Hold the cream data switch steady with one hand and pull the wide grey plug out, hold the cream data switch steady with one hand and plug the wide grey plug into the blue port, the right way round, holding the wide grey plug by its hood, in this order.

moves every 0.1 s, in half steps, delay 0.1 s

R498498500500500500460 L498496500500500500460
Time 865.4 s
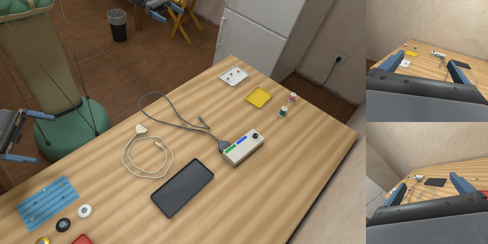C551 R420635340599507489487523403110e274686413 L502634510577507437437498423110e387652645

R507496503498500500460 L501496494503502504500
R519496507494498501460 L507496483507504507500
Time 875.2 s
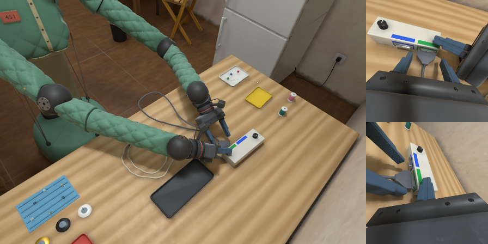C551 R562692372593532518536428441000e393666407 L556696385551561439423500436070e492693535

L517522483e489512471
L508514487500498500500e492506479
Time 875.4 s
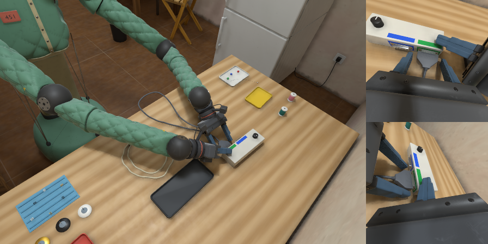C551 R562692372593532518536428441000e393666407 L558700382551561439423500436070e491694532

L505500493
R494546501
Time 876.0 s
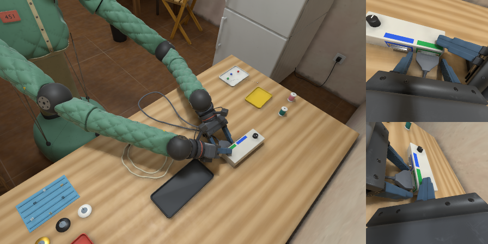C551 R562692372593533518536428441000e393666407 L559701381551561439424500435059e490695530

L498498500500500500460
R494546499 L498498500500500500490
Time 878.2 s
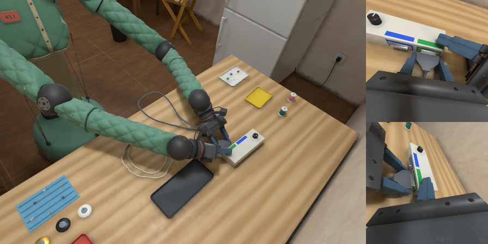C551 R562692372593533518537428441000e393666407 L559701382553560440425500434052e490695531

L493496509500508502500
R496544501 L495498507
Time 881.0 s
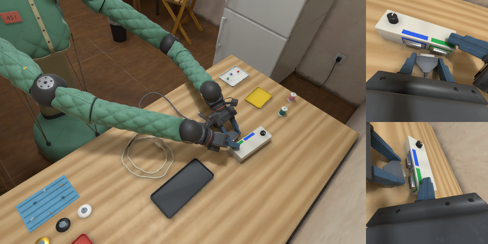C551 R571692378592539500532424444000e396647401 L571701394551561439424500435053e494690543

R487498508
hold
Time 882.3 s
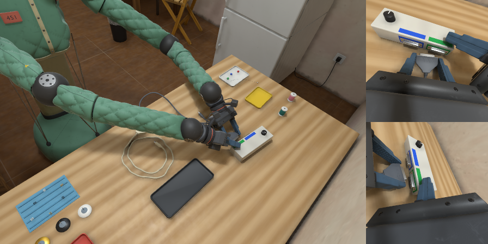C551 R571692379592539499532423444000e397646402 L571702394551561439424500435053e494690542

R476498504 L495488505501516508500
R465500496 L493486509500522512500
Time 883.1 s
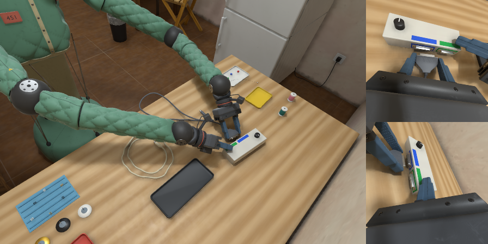C551 R563692375592538499531423444000e388642387 L570699396532566432413492451053e500681547

R482468499
R489456506
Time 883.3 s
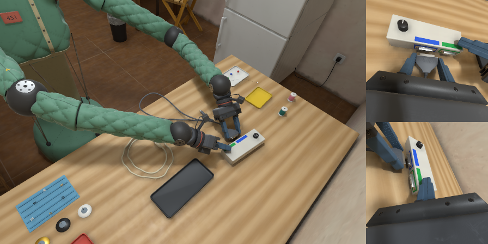C551 R561692374592539499532423444000e386640385 L570699396532566432413492451053e500681547

R494458515500502502500
R506472523502506502500
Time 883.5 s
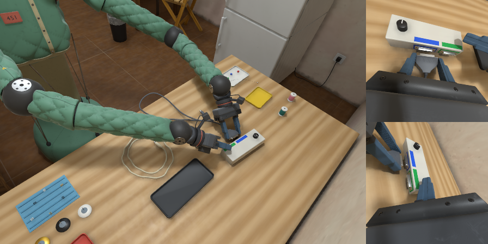C551 R561688374592539499532424444000e386637383 L569699395532566432413492451053e500681547

R519482529502508502500 L498496500
R524496535505508503500
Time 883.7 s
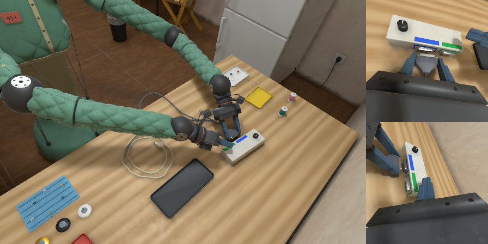C551 R562685375592540498532424443000e387635384 L570699396532566432413492451053e500681548

R523504531505510503500
R514506526502508502500 L496496501
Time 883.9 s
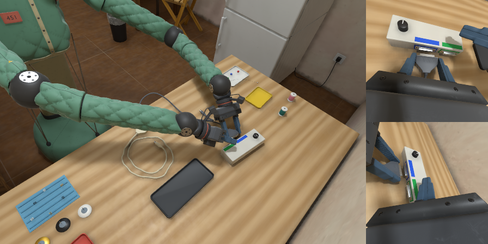C551 R566685378591541496531426441000e391635390 L570699396532566432413492451053e500681547

R506504521500506502500
R494502511
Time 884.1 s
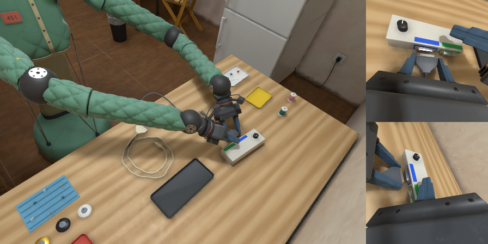C551 R570686380590542494530427439000e395635395 L570699395532566432413492451053e500681547

hold
R487494506
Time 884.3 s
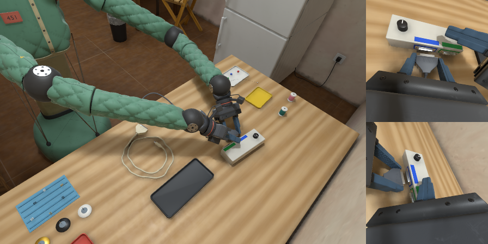C551 R570687381590543493530427438000e396636397 L569699395532566432413492451053e500681547

L498496500
L498496500
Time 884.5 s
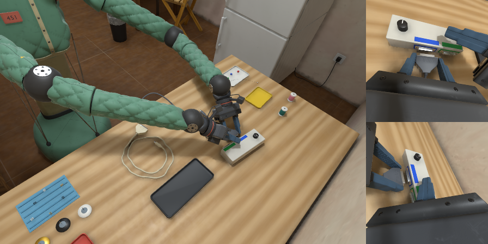C551 R571687381590543493530427438000e396636397 L569699396532566432413492451053e500681547

hold
R487492508
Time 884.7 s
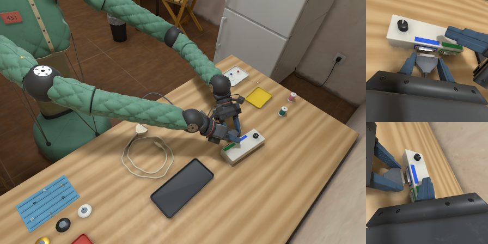C551 R571687381590543493530427439000e396636397 L570699396532566432413492451053e500681547

R487496508500500498500
R487510510
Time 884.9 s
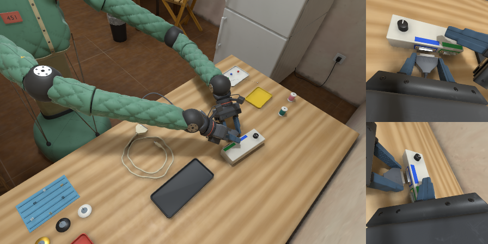C551 R571687381590543493530427439000e396636397 L570699396532566432413492451053e500681547

R487522510500502498500
R488522512
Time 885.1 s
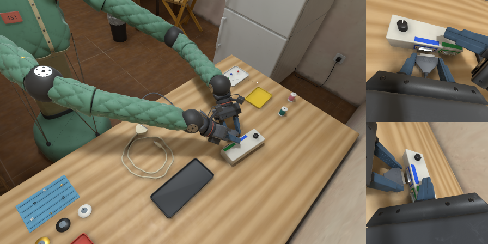C551 R571689381590542493530427439000e396637398 L570699395532566432413492451053e500681547

R486516511500502498500
R481510509
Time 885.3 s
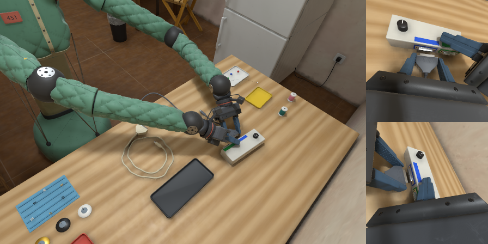C551 R571692382590542492529427438000e397639399 L570699395532566432413492451053e500681547

R481516509
R479522510
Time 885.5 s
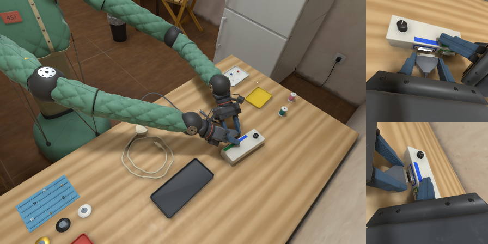C551 R571692382591540492527426439000e397640400 L569699396532566432413492451053e500681547

R480528511
R478530512
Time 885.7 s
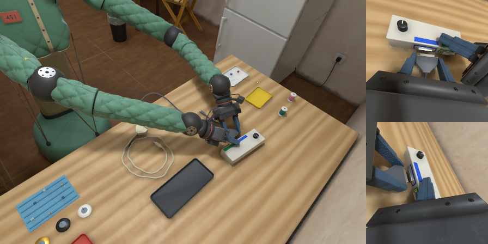C551 R571692382592539492526425439000e397640400 L569699396532566432413492451053e500681547

R478532512
R478534512
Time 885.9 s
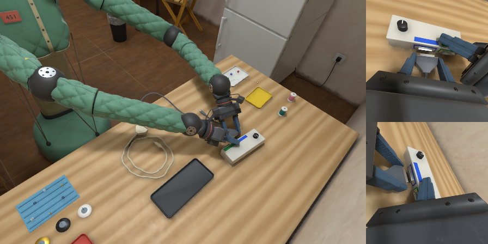C551 R571692382592538492525425439000e397641401 L569699396532566432413492451053e500681547

R478536512
hold
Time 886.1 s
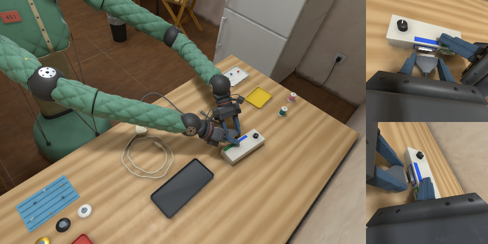C551 R571692382593537492525425439000e397641401 L569699396532566432413492451053e500681547

hold
hold
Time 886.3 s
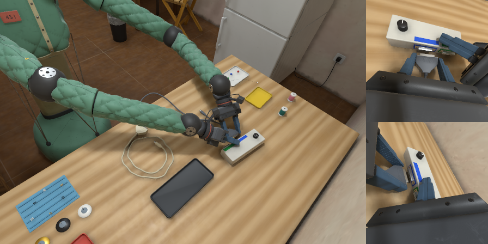C551 R571692382593537492524424439000e398642401 L569699396532566432413492451053e500681547

R478538512 L506496497500502500500
L510498496
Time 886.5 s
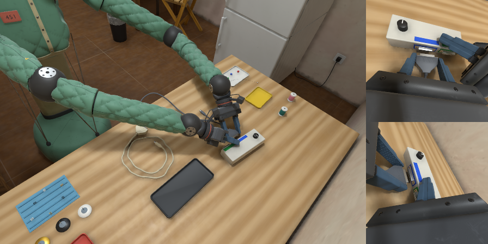C551 R571692382593536492524424439000e398642401 L569699396532566432413492451053e500681547

L509498494
L507496495
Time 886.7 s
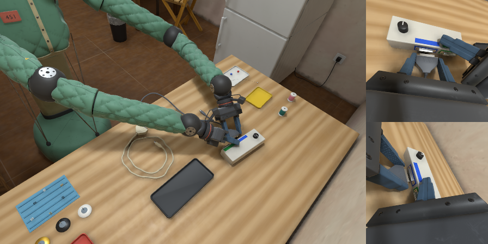C551 R571692382593536492524424439000e398642401 L570699395532566432413492452053e500681546

L505494493
L503496493
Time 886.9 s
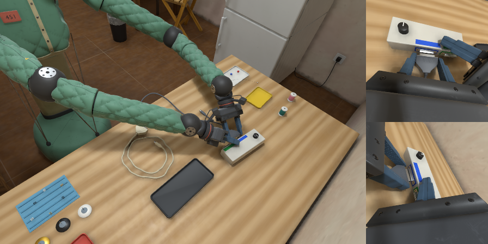C551 R571692382593536492524424439000e398642401 L571699395532566432413492452053e500681545

L501496492
R480538511
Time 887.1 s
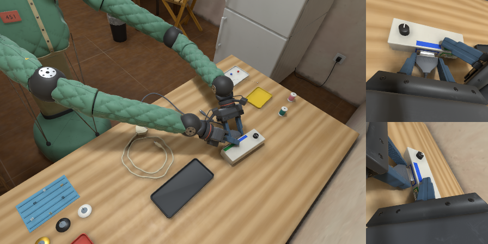C551 R571692382593536492524424439000e398642401 L572700394532566432413492451053e500681544

hold
L501496494
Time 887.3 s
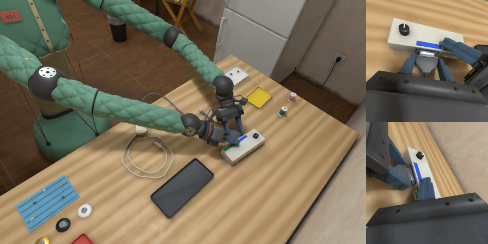C551 R571692382593536492524424439000e398642401 L572699394532566432413492451053e500680544

hold
hold
L501496492
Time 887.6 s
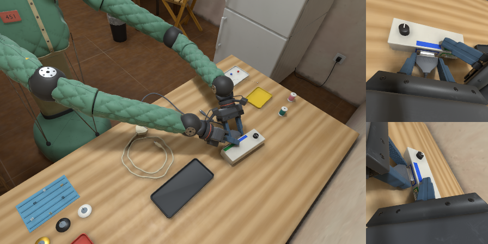C551 R571692382593536492524424439000e398642401 L572699394532566432413492451053e500680544

L502496489
L504496487498500498500
L504496485498496498500
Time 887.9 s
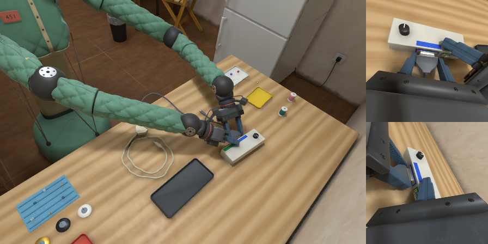C551 R571692382593536492524424439000e398642401 L572699394532567433413492451053e500680543

R480538511504502512500 L504496487498494498500
L504496487496502499500
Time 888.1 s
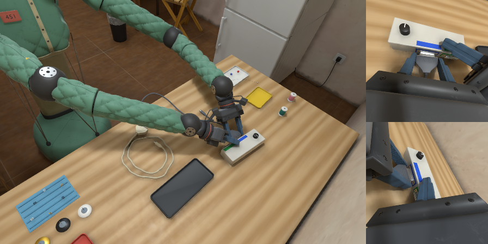C551 R571692382593536492524424439000e398642401 L572699394534567434415492448053e500680543

L504496489495512497500
R482538511 L504496487497516496500
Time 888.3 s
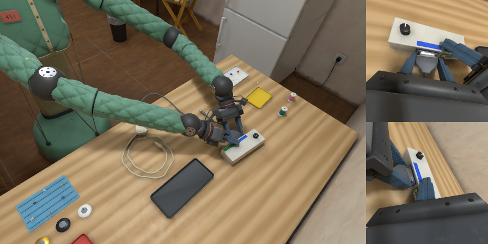C551 R571692382593536492524424439000e398642401 L572699394533567433414491449053e500681543

L504496487497514496500
L504496485497502496500
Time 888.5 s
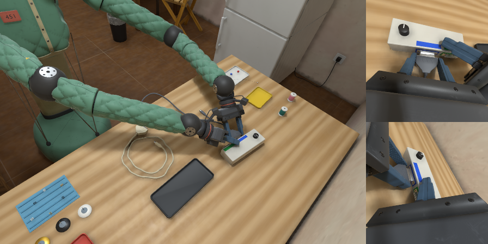C551 R571692382593536491524424439000e398642402 L572699394530567432412492453053e501679544

L504496487496494499500
L500496488498490498500
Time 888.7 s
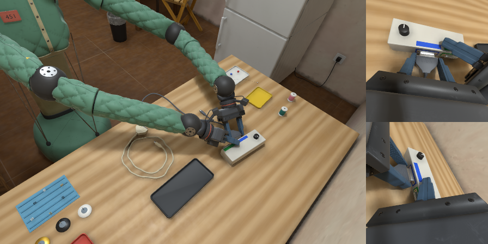C551 R571692381593536491523424439000e398642402 L573700394531567432412493452053e503675545

R480538511 L498496488498494498500
L500496488498500498500
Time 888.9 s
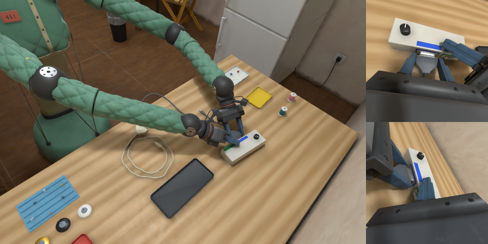C551 R571692381593536491524424439000e398642402 L573699393534567433414493449053e503676544

L500496488496508501500
L502496488496510501500
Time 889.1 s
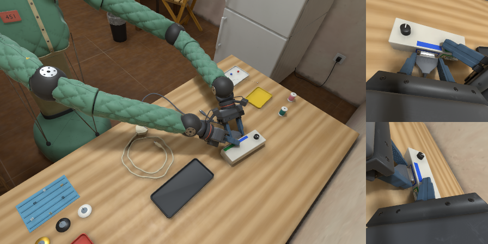C551 R571692381593536491524424439000e398642402 L573699393534567433414493449052e503676544

R480538513 L502496488498508498500
L502496488498504498500
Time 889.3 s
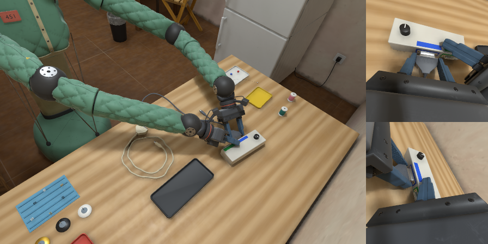C551 R571692381593536491524424439000e398642402 L573699394531567432413492452052e503675544

L502496486498500498500
L502496486496500499500
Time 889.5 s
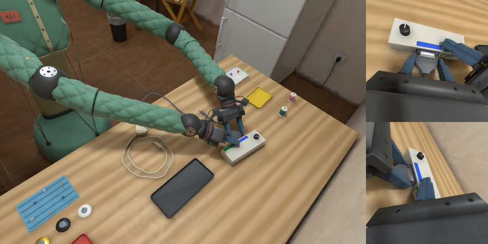C551 R571692381593536491524424439000e398642402 L573699394531567433413492452052e503675544

hold
hold
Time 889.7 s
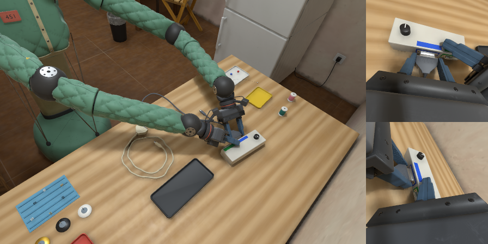C551 R571692381593536491524424439000e398642402 L573699394532567433413492451052e503675544

L502496488
L499496492499502496500
R482538513 L499498494501500494500
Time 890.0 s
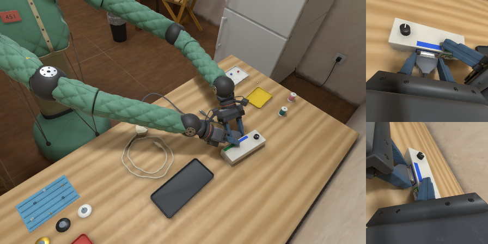C551 R571692381593536491524424439000e398642402 L573699394532567433413492451052e503675544

L499498494501500494500
R482538511 L499498494499502496500
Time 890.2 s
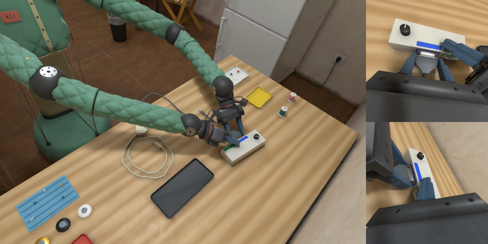C551 R571692381593536491524425439000e398642402 L573700393534567434414495450052e503675544

hold
hold
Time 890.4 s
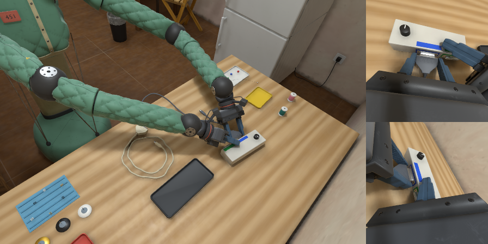C551 R571692381593536491524425439000e398642402 L573700393535567434413496450052e503675544

hold
hold
L499498494
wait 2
L501498492
L502498489
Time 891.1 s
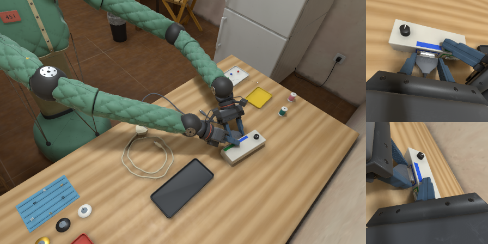C551 R571692381593536491524425439000e398642402 L573700393535567434413496450052e503675544

R482538511502502512500 L504498487498500500500
L504498485498494500500
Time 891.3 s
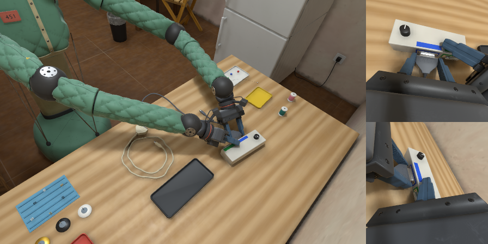C551 R571692381593536491524424439000e398642402 L573699393535567434413496450052e503675544

L504498487496492499500
R482538511 L504498487496502499500
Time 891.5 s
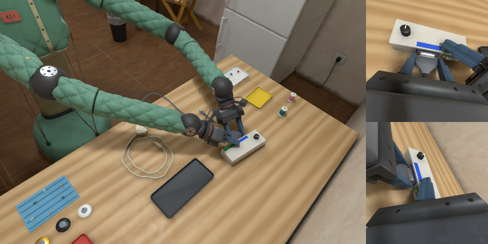C551 R571692381593536491524424439000e398642402 L573699393537567436415496447052e503675543

L504498487496510501500
R482538513 L504498487496514501500
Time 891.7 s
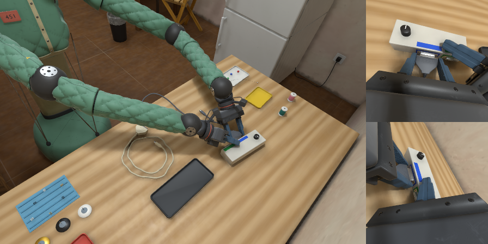C551 R571692381593536491524424439000e398642402 L573699393536567435414496449052e503675543

L504498487496512499500
L502498488496502499500
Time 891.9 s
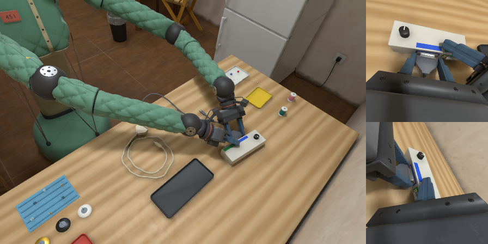C551 R571692381593536491524424439000e398642402 L573699393533567433412496453052e503675543

L502498488496492501500
R482538511 L502498488496486501500
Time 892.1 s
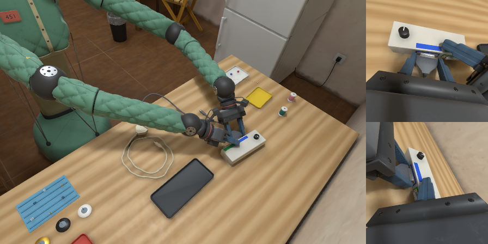C551 R571692381593536491524424439000e398642402 L573699393533567433412496452052e503674543

L502498488496488501500
L502498488496498501500
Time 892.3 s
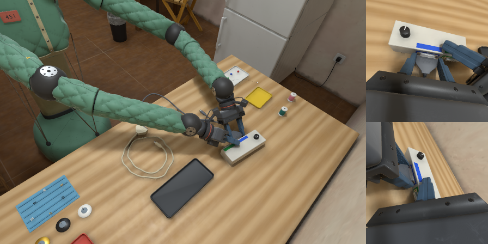C551 R571692381593536491524424439000e398642402 L574699393536567435415496448052e503675543

L502498488498506500500
L502498488498510498500
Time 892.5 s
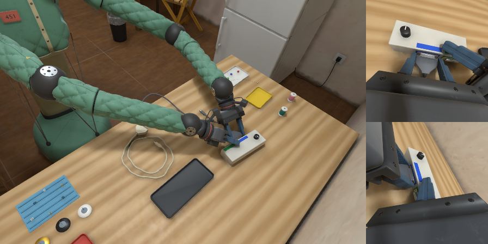C551 R571692381593536491524424439000e398642402 L574699393536567435415496448052e503675543

R484540511 L502498488496508499500
L502498488496500499500
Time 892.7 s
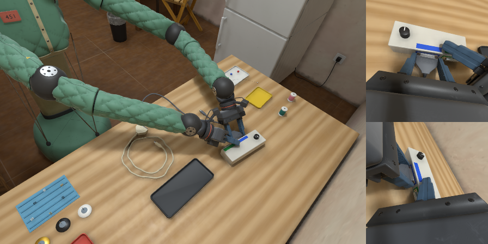C551 R571692381593537491524424439000e398642402 L574699392534567434413496451052e503675542

L502498488496496501500
hold
